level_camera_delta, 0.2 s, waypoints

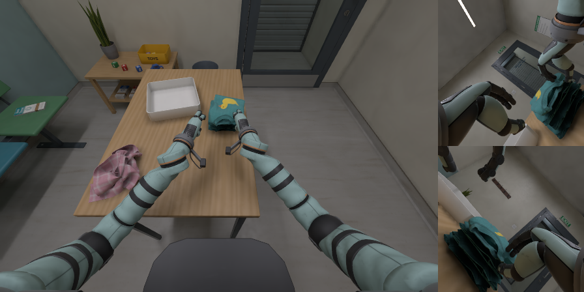R 72 486 483, -6 74 67, -14 -67 73, 24, tips 13 21 104, 18 58 105, 4 57 105. L -67 442 429, 14 64 75, -26 76 -60, 30, tips 13 -18 104, 18 -61 105, 4 -61 105. Base. Head 0 48. Camera 1389, 0 80 59, 100 0 0

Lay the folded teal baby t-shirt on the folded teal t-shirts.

R500498497500500500499t500501500i500499500m500499500 L500500500500500500501t500501500i500500500m500500500 B500500500
